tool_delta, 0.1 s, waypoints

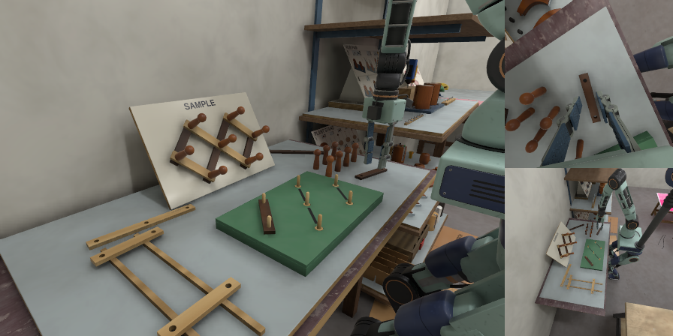R 375 293 839, 1 100 0, 55 0 -83, 36. Base. Camera 1073, 0 36 93, 100 0 0

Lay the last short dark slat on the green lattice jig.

R499501517 B500500500
